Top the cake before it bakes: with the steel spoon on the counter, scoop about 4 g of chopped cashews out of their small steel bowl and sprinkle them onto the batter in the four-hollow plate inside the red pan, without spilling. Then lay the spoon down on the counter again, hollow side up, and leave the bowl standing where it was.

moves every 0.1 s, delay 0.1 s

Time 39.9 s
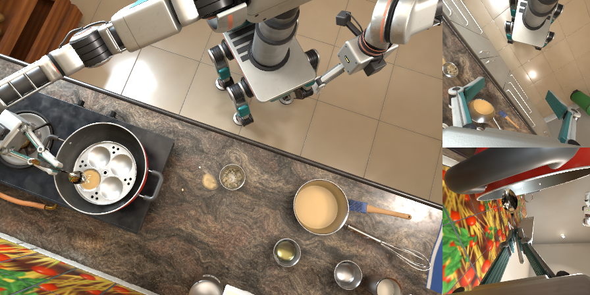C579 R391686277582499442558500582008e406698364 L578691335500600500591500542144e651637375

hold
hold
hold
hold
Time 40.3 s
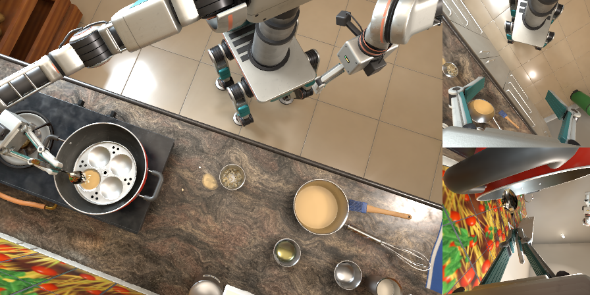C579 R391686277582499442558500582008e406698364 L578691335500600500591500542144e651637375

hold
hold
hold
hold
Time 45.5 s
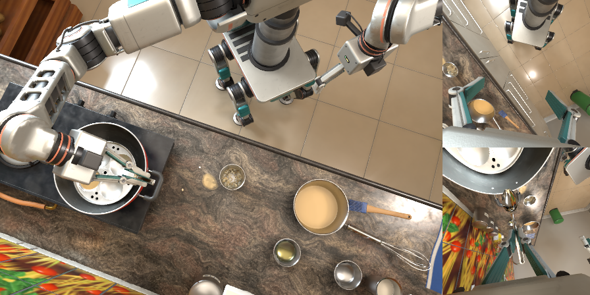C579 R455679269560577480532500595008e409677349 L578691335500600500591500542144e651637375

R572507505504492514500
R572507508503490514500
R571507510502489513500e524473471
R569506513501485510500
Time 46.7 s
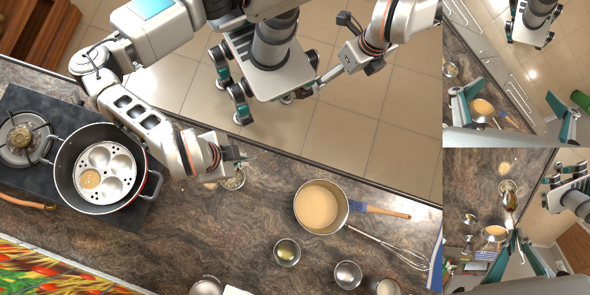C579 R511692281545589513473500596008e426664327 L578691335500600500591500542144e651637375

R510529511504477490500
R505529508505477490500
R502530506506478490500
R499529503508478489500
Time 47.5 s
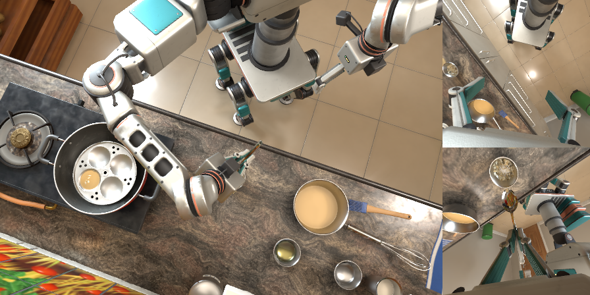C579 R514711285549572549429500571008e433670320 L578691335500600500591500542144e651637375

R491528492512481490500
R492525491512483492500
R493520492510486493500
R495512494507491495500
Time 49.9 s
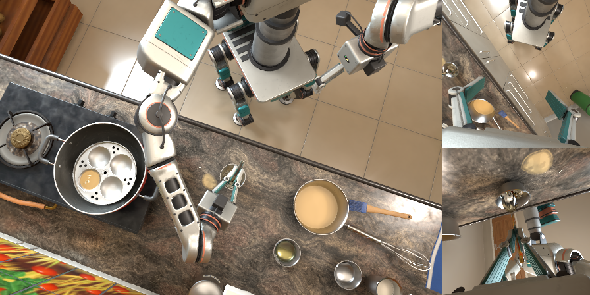C579 R508733276542551575413500549008e457678305 L578691335500600500591500542144e651637375

R502486517
R501493526
R500506523
R500514514
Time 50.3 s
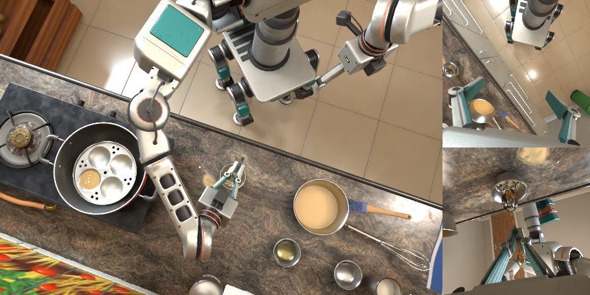C579 R509729282542551575413500549008e449677309 L578691335500600500591500542144e652637375

R500514505
R499508500
R493503496
R487501491
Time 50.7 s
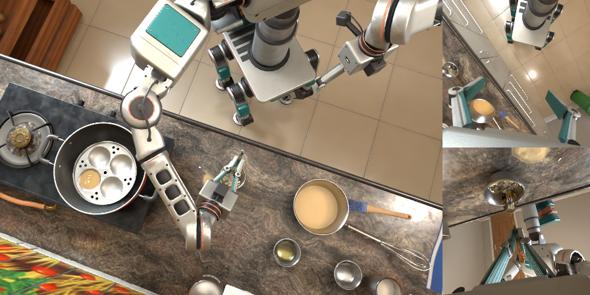C579 R509733284542551575413500549008e448679310 L578691335500600500591500542144e651637375

R487500485
R491500482
R497499486
R499499493
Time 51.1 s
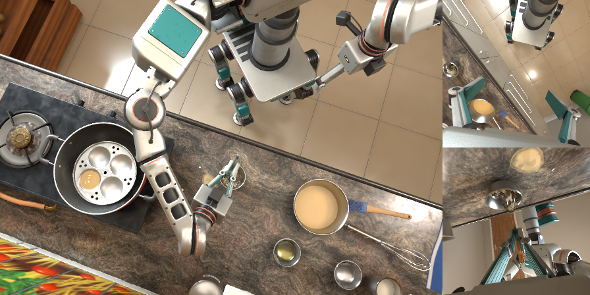C579 R505733279543551575413500549008e452678308 L578691335500600500591500542144e651637375

R501491500
R504484505
R511486512
R517493518
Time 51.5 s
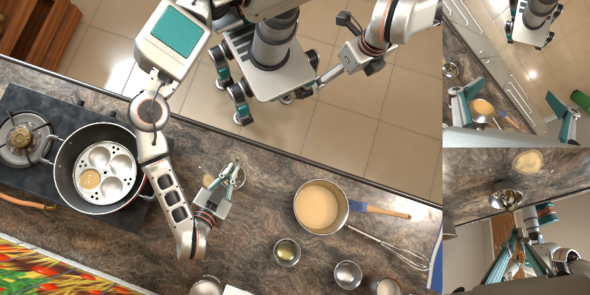C579 R505730279542551575413500549008e451677308 L578691335500600500591500542144e651637375

R515500516e490500504
R509501509
hold
hold
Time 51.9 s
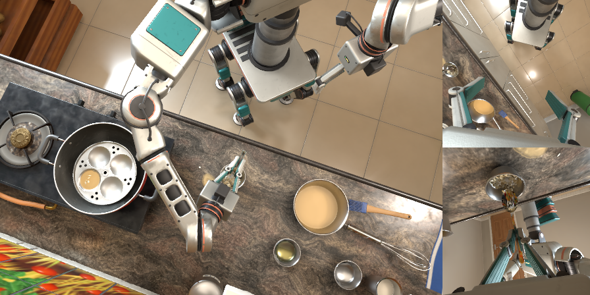C579 R510729283542551575413500549008e448677309 L578691335500600500591500542144e651637375

hold
hold
R500508500
R500514500
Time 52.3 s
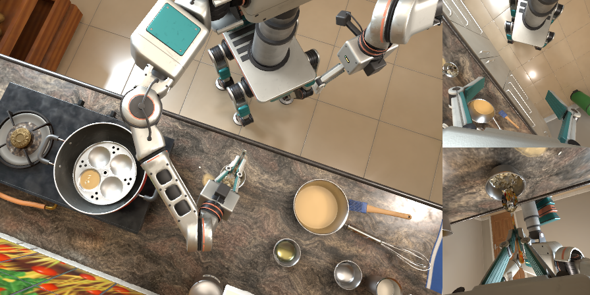C579 R510729284542551575413500549008e448677309 L578691335500600500591500542144e651637375

R500514500
R501508500499500500500
R502504503493500504500
R503504507486500508500
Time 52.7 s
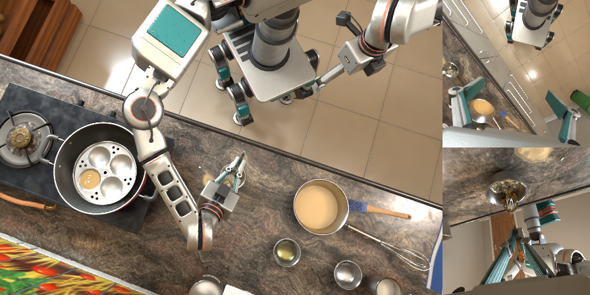C579 R510733284542551575413500549008e448678309 L578691335500600500591500542144e651637375

R504505508480500510500
R505507508478500511500
R505509507478500511500
R504511506478500511500
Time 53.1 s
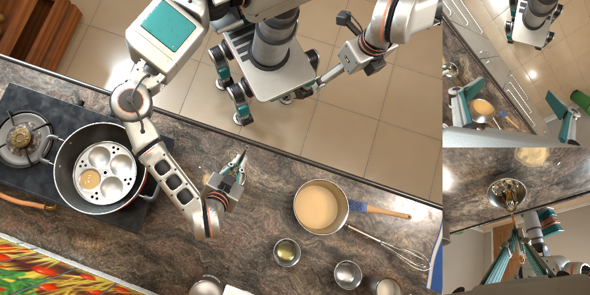C579 R511735286535570562413500549008e440675314 L578691335500600500591500542144e652637375

R503513506478500512500
R503514505478501512500
R504515506478500511500
R504516508478500511500
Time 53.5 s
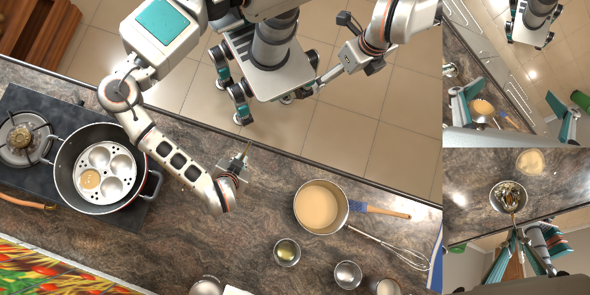C579 R513740288523588542413500549008e435673318 L578691335500600500591500542144e651637375

R505516509478500511500
R505516510478500511500
R505514508478500511500
R504513506478500511500
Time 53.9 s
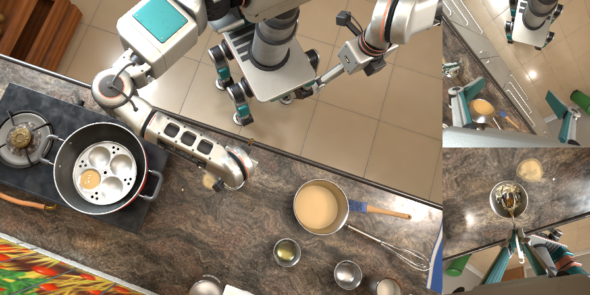C579 R514745291510598518413500549008e434673319 L578691335500600500591500542144e651637375

R503511505478500512500
R503509505479500512500e513490491
R504508507479500512500
R505507508478500511500
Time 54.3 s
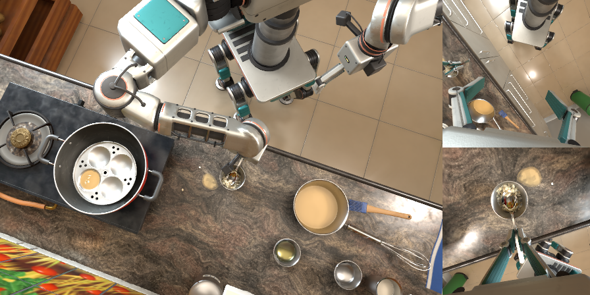C579 R515749293496600494413500549008e437670317 L578691335500600500591500542144e651637375

R505506509478500511500
R504504508478500511500
R503502505478500512500
R502499503480500511500
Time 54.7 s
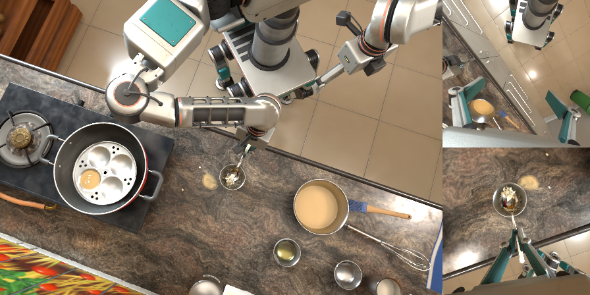C579 R517751296483594469413501549008e448668310 L578691335500600500591500542144e651637375

R502494503490500506500
R503490504502500499500
R502487504513500493500
R501485503519500490500
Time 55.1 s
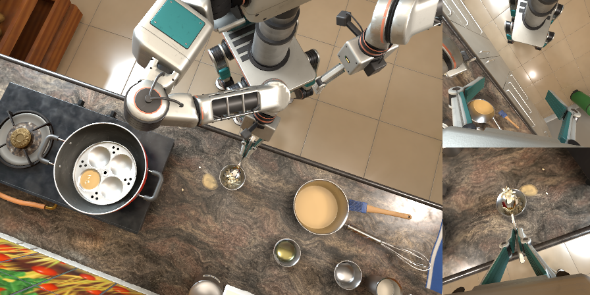C579 R518749297478589460413500549008e451666309 L578691335500600500591500542144e651637375

R500484501522500489500
R501484500520501489500
R504486498511506493500
R508489496501512499500
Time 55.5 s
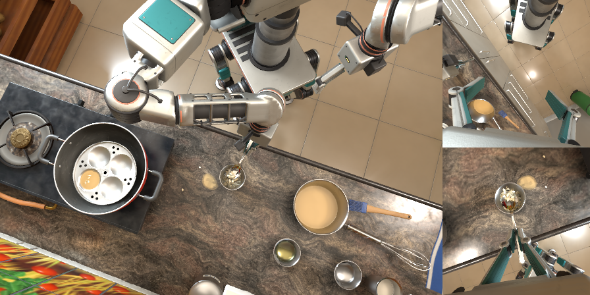C579 R518744297490598482413500550008e441667315 L578691335500600500591500542144e652637375

R511492494492516505500
R512495492488518509500
R509497492487516510500
R507498492489513510500
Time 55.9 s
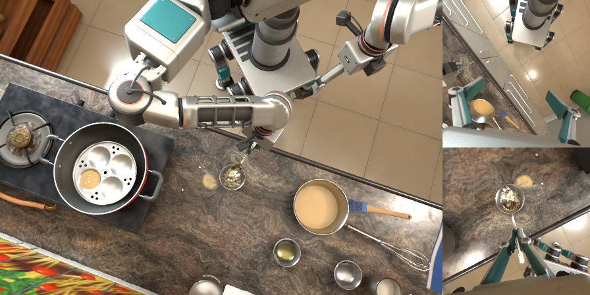C579 R521741295481596478423500564008e452664309 L578691335500600500591500542144e651637375

R504498495492508507500
R502499497
hold
hold
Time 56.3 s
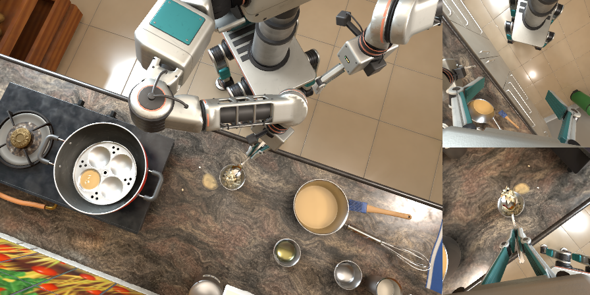C579 R522741293472592472429500571008e459662306 L578691335500600500591500542144e651637375

hold
hold
R500500500
R497494498500502500500e497493502
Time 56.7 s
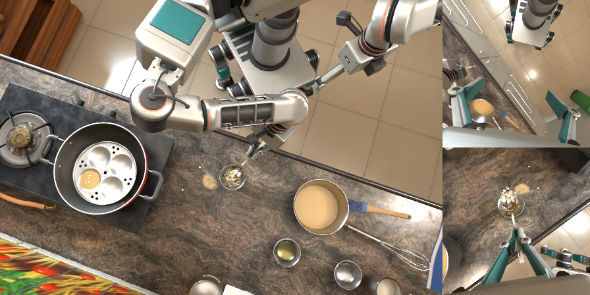C579 R522741293472592472429500571008e459662306 L578691335500600500591500542144e652637375

R493483494500507500500
R486468488500512499500
R479455484501517499500
R474447480501520499500
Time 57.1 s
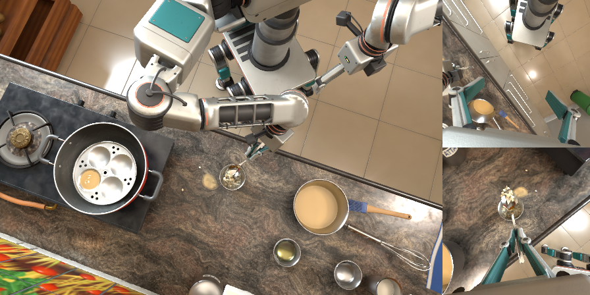C579 R519735291470592474436500577008e455657309 L578691335500600500591500542144e651637375

R470443477501522499500
R469444475501524499500
R467446475501525499500
R465451474501525499500
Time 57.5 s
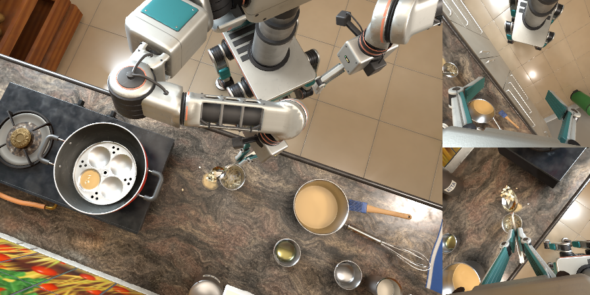C579 R510716284467593484457500590008e449650314 L578691335500600500591500542144e652637375

R464456473500524499500
R462464473500524499500
R461472473500525499500
R459481473500525499500
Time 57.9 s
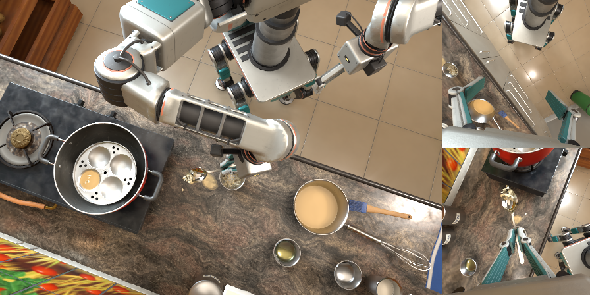C579 R497702275466594495484500599008e445645319 L578691335500600500591500542144e652637375

R458489473500525499500
R457494473500524499500
R456497474499524499500
R455497474499524499500
